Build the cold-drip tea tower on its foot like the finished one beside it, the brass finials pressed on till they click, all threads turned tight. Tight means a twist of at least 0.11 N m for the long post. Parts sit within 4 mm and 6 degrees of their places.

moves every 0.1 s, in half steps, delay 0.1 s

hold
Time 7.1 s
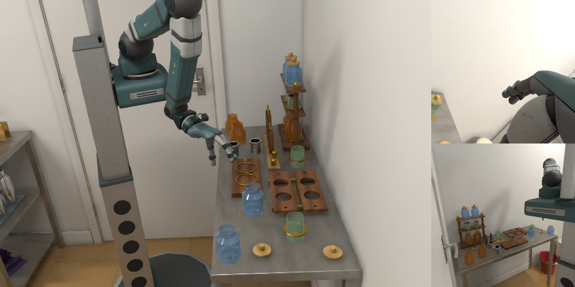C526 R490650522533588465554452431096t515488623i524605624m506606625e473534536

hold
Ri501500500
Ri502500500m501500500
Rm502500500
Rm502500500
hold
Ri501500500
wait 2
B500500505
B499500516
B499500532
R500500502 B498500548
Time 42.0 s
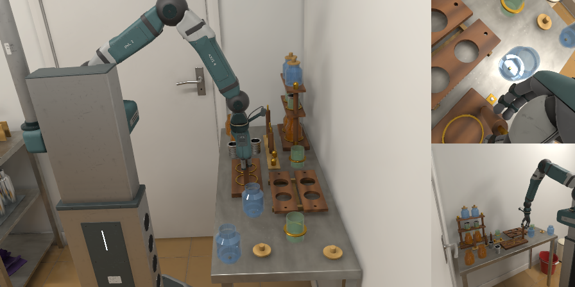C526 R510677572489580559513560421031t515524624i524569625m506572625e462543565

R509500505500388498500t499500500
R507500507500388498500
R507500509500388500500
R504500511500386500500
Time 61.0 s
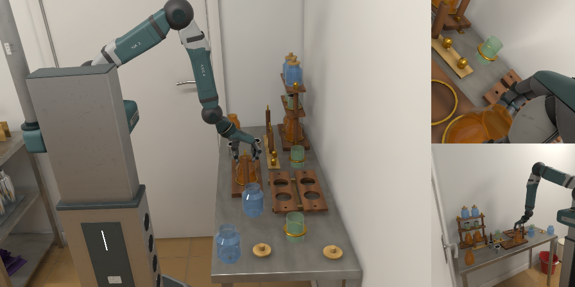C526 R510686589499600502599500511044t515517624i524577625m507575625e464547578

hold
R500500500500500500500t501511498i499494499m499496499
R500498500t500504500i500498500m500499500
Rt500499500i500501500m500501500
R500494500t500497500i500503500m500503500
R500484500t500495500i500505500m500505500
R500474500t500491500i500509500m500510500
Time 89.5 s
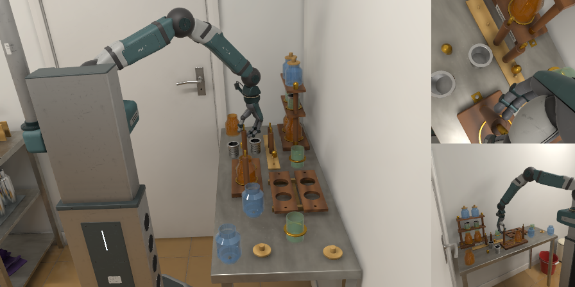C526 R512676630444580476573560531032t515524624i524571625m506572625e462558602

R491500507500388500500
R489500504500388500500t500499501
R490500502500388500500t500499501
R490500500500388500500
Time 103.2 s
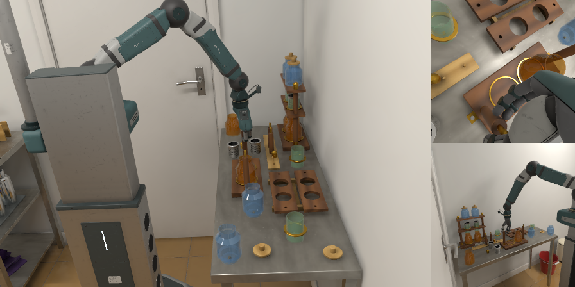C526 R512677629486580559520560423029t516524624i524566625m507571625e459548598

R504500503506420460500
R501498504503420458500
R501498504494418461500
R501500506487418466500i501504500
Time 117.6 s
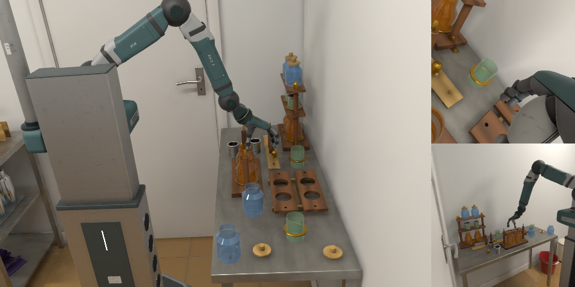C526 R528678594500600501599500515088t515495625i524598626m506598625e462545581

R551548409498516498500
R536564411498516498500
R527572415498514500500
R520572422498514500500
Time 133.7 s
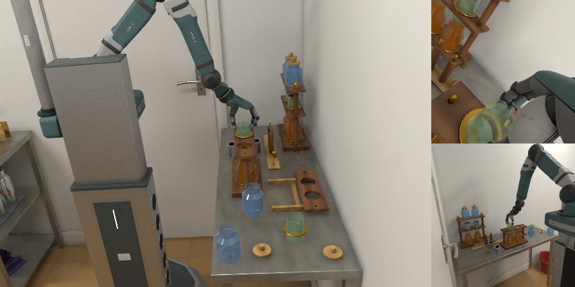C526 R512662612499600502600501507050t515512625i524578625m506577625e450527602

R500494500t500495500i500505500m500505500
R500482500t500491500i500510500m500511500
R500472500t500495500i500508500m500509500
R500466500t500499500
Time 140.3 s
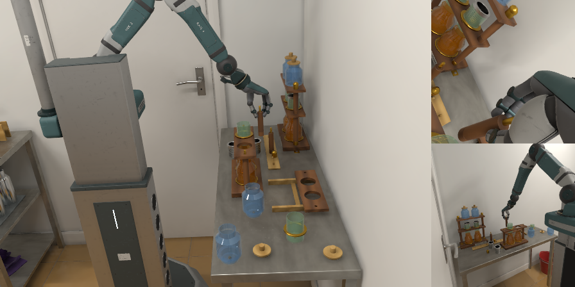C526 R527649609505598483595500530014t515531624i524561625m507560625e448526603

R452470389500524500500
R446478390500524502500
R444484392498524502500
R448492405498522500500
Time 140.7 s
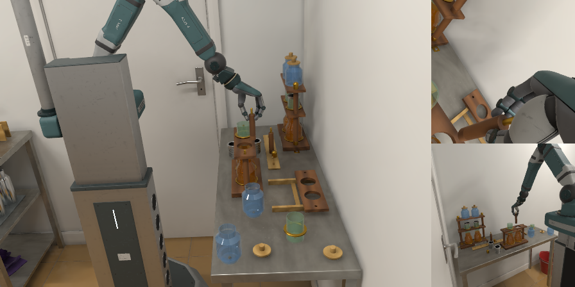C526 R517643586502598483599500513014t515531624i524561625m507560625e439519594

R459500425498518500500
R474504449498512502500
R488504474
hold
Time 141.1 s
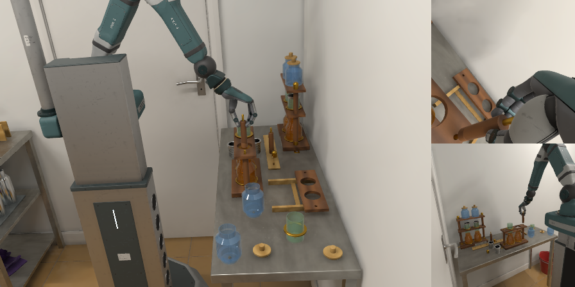C526 R509643573500598482600500502014t515531624i524561625m507560625e434516588

hold
hold
hold
R502508500504506499500
R504516501507510497500
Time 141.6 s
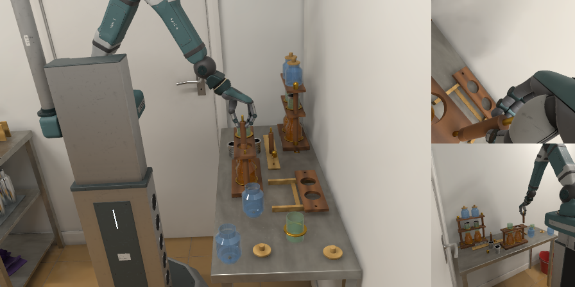C526 R509643572500598482600500501014t515531624i524561625m507560625e434517588

R502522498
R500522500
R500522500
R500520500
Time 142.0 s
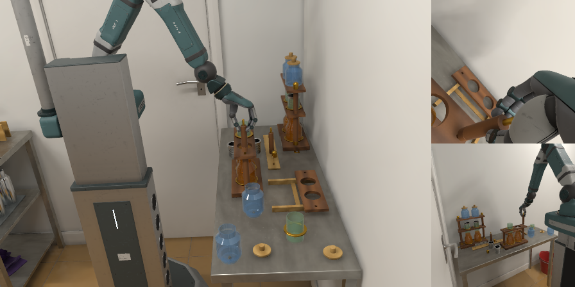C526 R509648573501599485600499497014t515531624i524561625m507560625e438519587

R500512500
hold
hold
R500500500t500507498i499496499m500497499
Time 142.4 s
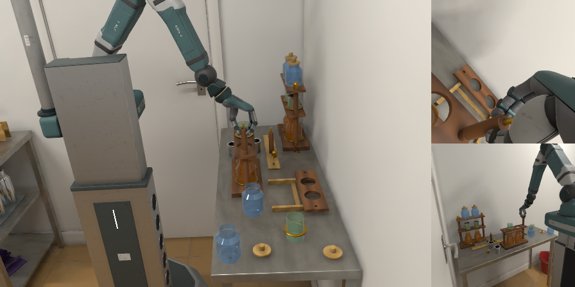C526 R510650572501599485600499497014t515531624i524561625m507560625e439520587

Rt500499500i500499500m500499500
R500498500t500498500i500502500m500502500
R500492500t500496500i500504500m500504500
R500464500t500490500i500512500m500513500
R500438500t500478500i500523500m500524500
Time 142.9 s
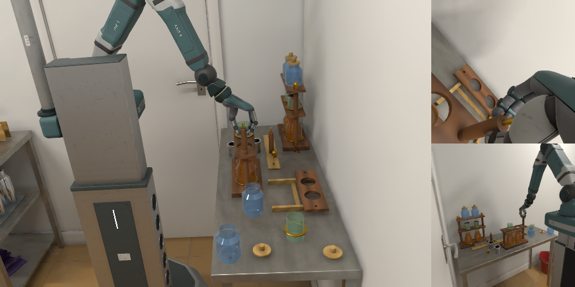C526 R510648572500599485600499497022t515527624i524564625m507563625e437518587

R498442502498496502500i500522500m500522500
R500462502493490503500
R502482500
Ri500501500
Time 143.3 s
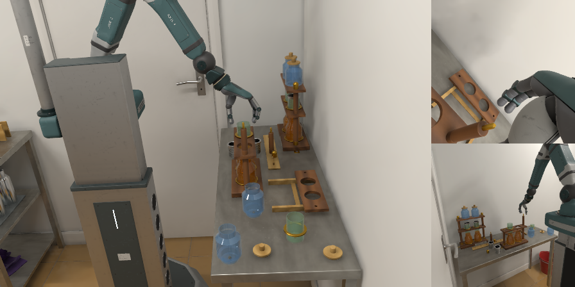C526 R509638573500598482600500502065t515507624i524587626m507587625e430514589

hold
hold
B499500500
B492500500
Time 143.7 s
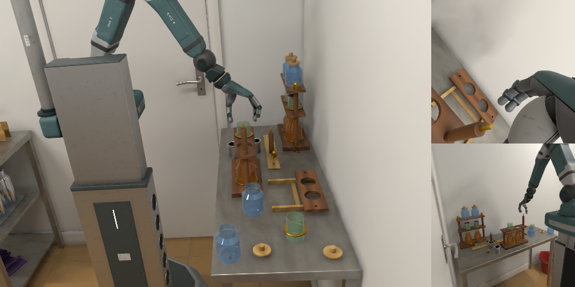C526 R509637572500598482600500502067t515506624i524588626m507587625e430514589

B479500500
B464500500
B452500500
B444500500
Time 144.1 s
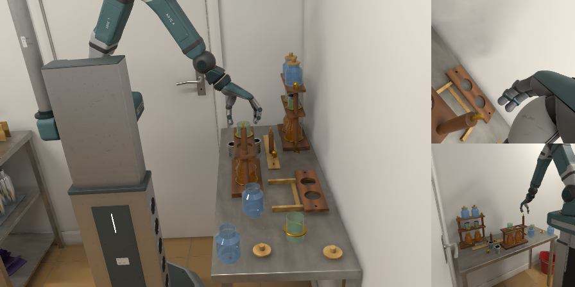C526 R509637562500598482600500502067t515506624i524588626m507587625e429514575

B442500499
B444500499
B451500500
B461500500
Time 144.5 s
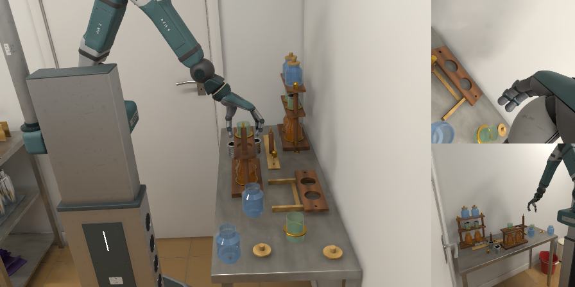C526 R508637540500598482600500502067t515506624i524588626m507587625e428514556

B474500500
hold
hold
hold
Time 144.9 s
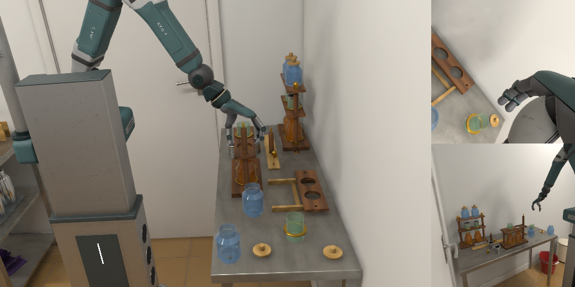C526 R508637527500598482600500502067t515506624i524588626m507587625e428514544

hold
hold
hold
hold
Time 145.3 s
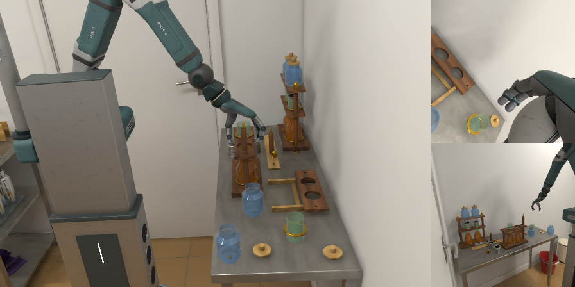C526 R508637528500598482600500502067t515506624i524588626m507587625e428514545

R518526487500502500500
R539554472500504500500
R556576462500506500500
R561584459500506500500
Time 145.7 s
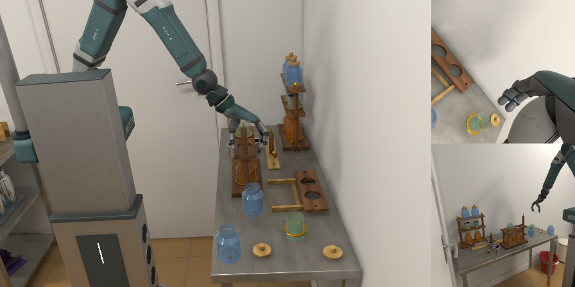C526 R513645524500598482600500500067t515506624i524588626m507588625e439521541

R562586455
R562588453498504498500
R564588455500506498500
R564590455500506498500
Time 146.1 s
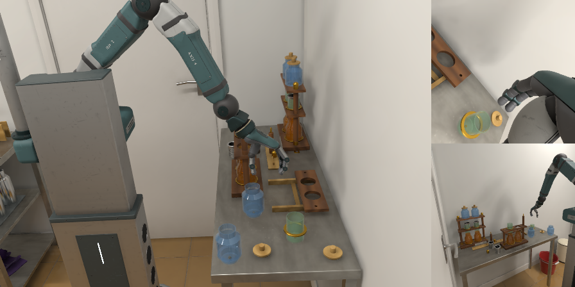C526 R527664515499598482600501496067t515506624i524588626m507588625e456539534

R559588457498504498500
R555584460498502498500
R543570468498502498500
R530552478500502498500
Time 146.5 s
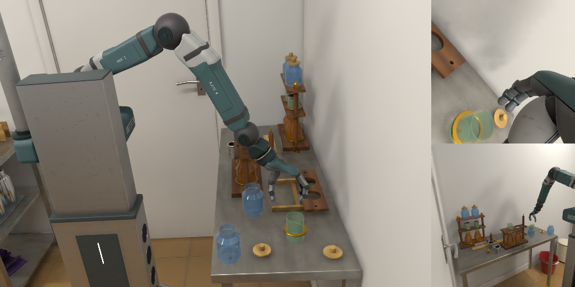C526 R539683506498598482600501493067t515506624i524588626m507588625e466558528

R516526488
R505508497
hold
hold
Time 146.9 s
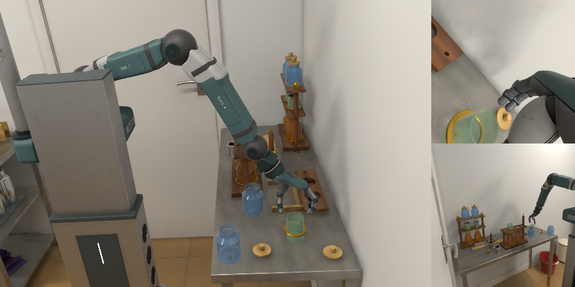C526 R542688504498598482600500492067t515506624i524588626m507588625e467563528

R500520500
R500540498
R500542498
R500528500
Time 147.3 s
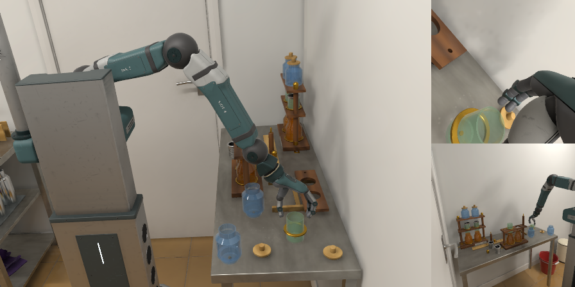C526 R542693504498598482600500492067t515506624i524588626m507588625e468568527

R500514502
hold
R500500500
hold
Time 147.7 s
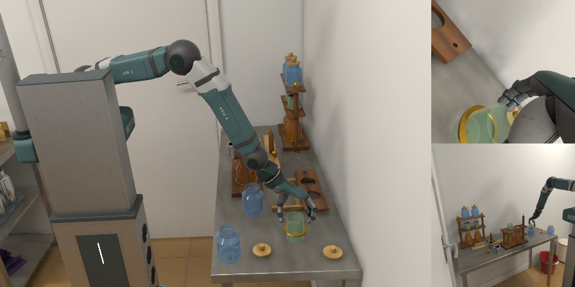C526 R542696504499598482600500492067t515506624i524588626m507588625e469570527

Rt500507501i500496500m500495500
hold
Rt500506500i500496500m500495500
Rt500503500i500496500m500495500
Rt500503500i500496500m500495500
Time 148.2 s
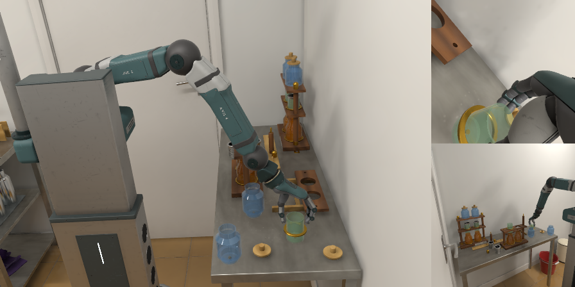C526 R542696504499598482600500492055t515512625i524583626m507582625e469570527

Rt500503500i500495500m500495500
Rt500499500i500495500m500499500
R500500500500500500500i500495500
Rt500503500i500499500m500498500
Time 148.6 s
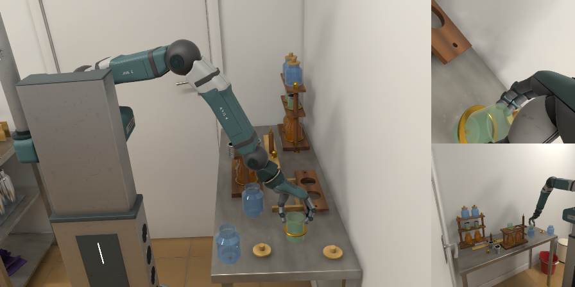C526 R542696504499598482600500492052t515512625i524578626m507579625e469570527

Rt501509499i500499499m500496499
Rt501513498i499497499m499495498
Rm499495499
R500496500t500511499i499494500m500494499
R499482506500498500500
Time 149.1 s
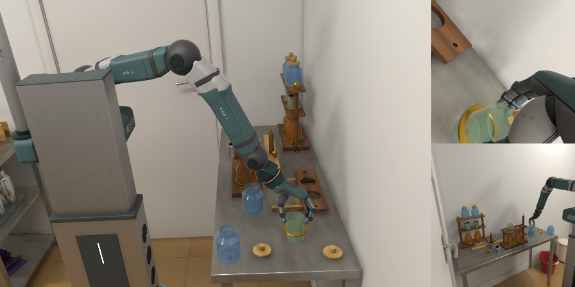C526 R542696504499598482600500492049t516515624i523579625m506578625e469570527

R497464518
R491446545500492500500
R487434573500488500500
R484434591500484500500
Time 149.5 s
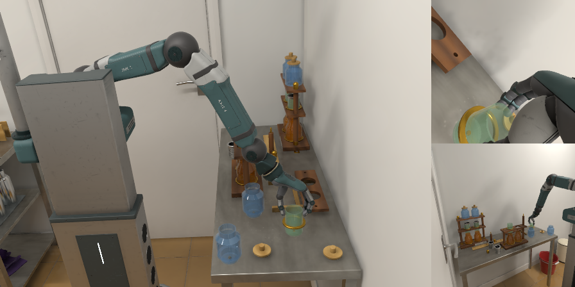C526 R541690508499598482600500495049t515514624i524578626m506578625e467563530

R483436598500482500500
R482438602500482500500
R484438605500482500500
R483440607500480502500
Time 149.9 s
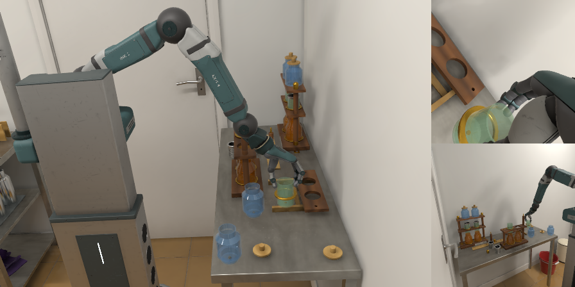C526 R537674531503598481600499509049t515514624i524578626m506578625e462545543

R483440607500480502500
R486438605502480500500
R485438607502480500500
R483440607502480502500
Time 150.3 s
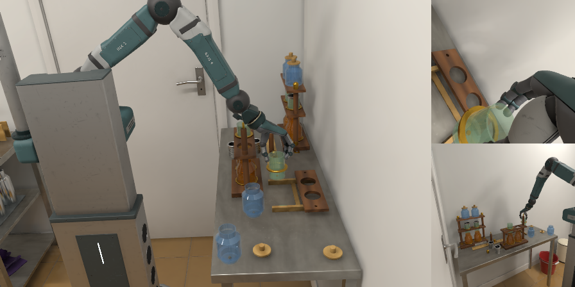C526 R534661553505598482597499524049t515514624i524578626m506578625e454534554

R479442608500480502500
R467448606500478500500
R454458602500478500500
R434478587500480500500
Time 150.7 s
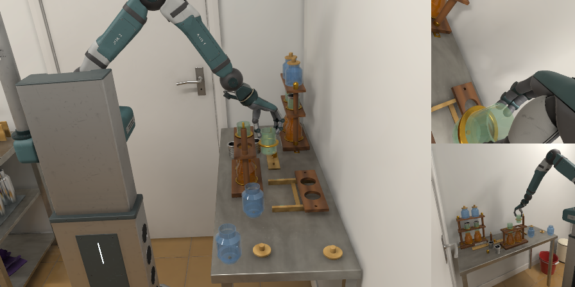C526 R528649575508598483592500539049t515514624i524578626m506578625e445526563

R418498570502484500500
R424510549502488500500
R443514530500492502500
R469510515500496502500
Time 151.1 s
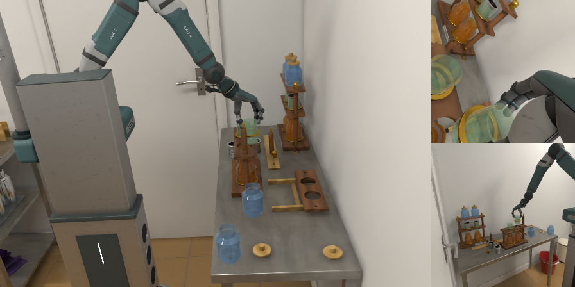C526 R514648587510598484587499548049t515514624i524578626m506578625e440522566

R489504506
hold
R500498500500500500500
R500500500
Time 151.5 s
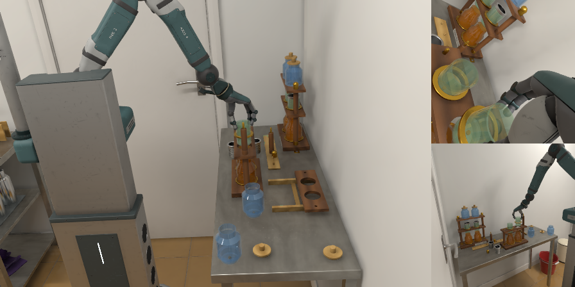C526 R510650589509598484587500550049t515514624i524578626m506578625e439522567

R502506500504504501500
R502514500506508501500
R502516500
R500518500
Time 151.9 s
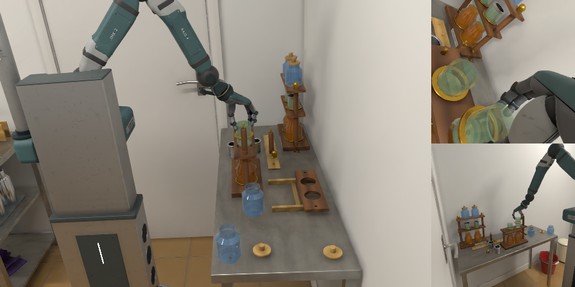C526 R510652589508599486588499547049t515514624i524578626m506578625e441523568

R500522500
R500526500
R498528500
R500526500
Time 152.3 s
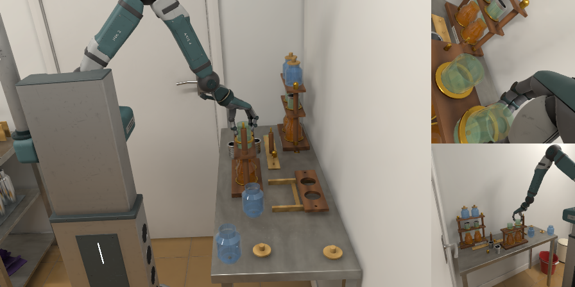C526 R510656589508599486588499547049t515514624i524578626m506578625e444526569

R500520500
R500514500
R500508500
hold
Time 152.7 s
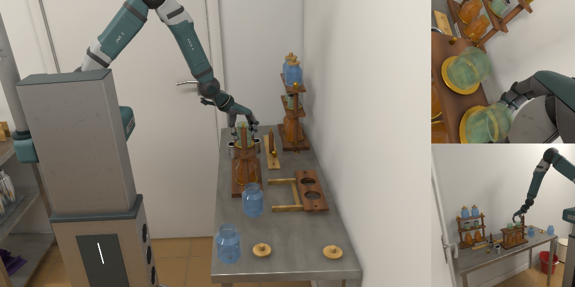C526 R510662589508599486588499547049t515514624i524578626m506578625e447529570

hold
Rt500508499i500496499m500496499
Rt500503500i500499500m500499500
R498498500t500499500i500501500m500501500
R500494500t500497500i500503500m500503500
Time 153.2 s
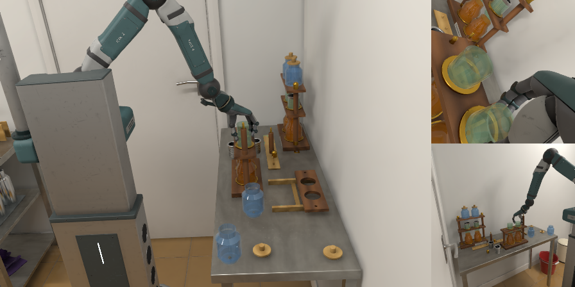C526 R510661589508599486588499547050t515514624i524579626m507578625e447529570

R500476502t500495500i500505500m500505500
R500456510500498500500t500491500i500509500m500509500
R498454540502494500500t500494500i500507500m500507500
R497464572502488502500t500497500
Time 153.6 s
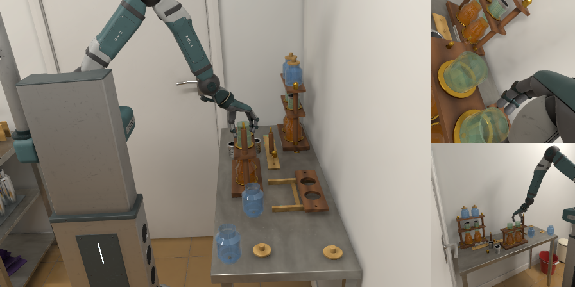C526 R510656590509599486588499548061t515508624i524584626m507584625e444526569

R497478599504484503500
R499492613504484503500
R500506617506486503500
R504518618505488505500
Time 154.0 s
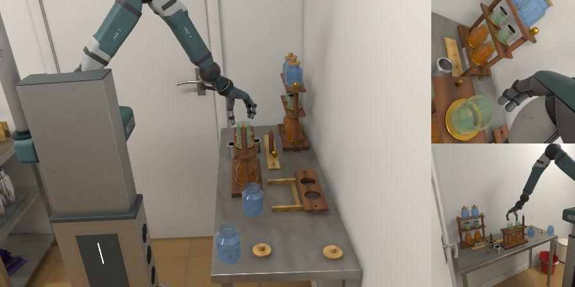C526 R510651612508599490582499558068t515505624i524588626m507588625e441526578

R513536613507492505500
R522552605508496503500
R527562597508498503500
R531570590505498505500
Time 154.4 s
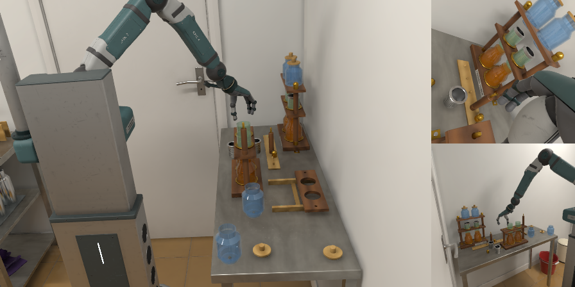C526 R514660636505600495579500562068t515505624i524588626m507588625e447539591

R532582578506500503500
R535592564506504503500
R532598552506504503500i500499500
R530596543506504501500
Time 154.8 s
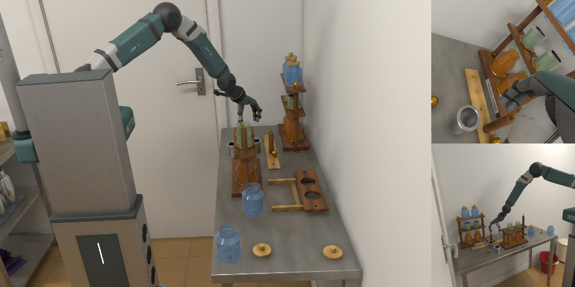C526 R521678651501600498579501561068t515505624i524588626m507588625e455560600

R524580530504504501500
R517560519
R509534507
hold
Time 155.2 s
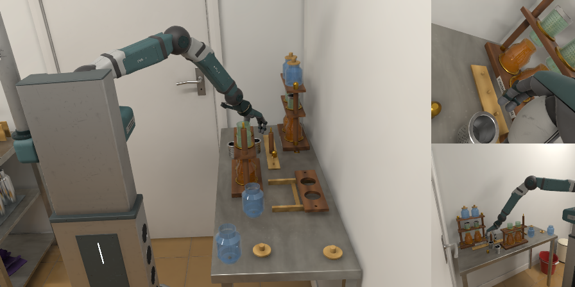C526 R525693657499600499580501560068t515505624i524588626m507588625e457574603

hold
hold
hold
hold
R500516500
